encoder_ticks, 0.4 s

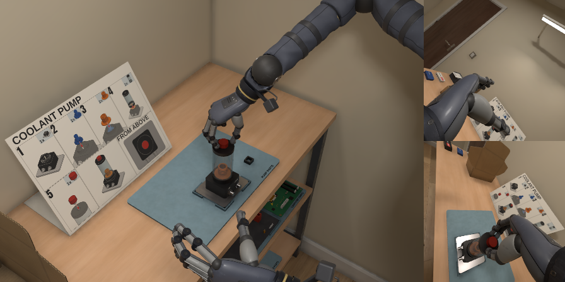R joints 104 47 -124 100 71 -34 41, 591 -200 1043, -1 0 -100, 91 42 -1, 29, tips 15 25 124, 24 69 125, 7 69 125, -10 41 63, -22 40 58. L joints -3 30 -1 129 15 -19 103, 532 206 1227, 60 -79 11, -77 -61 -19, 96, tips 15 12 123, 21 -106 124, 4 -106 125, -13 -107 122, -28 -104 102. Torso joints 817. Camera 426 673 1860, 16 -72 -68, -97 -23 0
3234,2585,641,3186,2855,1659,2512,29,15,25,124,24,69,125,7,69,125,-10,41,63,-22,40,58,2018,2393,2034,3511,2220,1837,3218,96,15,12,123,21,-106,124,4,-106,125,-13,-107,122,-28,-104,102,817

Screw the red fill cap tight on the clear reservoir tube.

3126,2611,791,3074,3235,1621,1841,29,15,24,124,24,69,125,6,68,125,-10,40,66,-21,39,60,2021,2394,2035,3512,2221,1834,3219,96,15,12,123,21,-106,124,4,-106,125,-13,-107,122,-28,-104,102,815
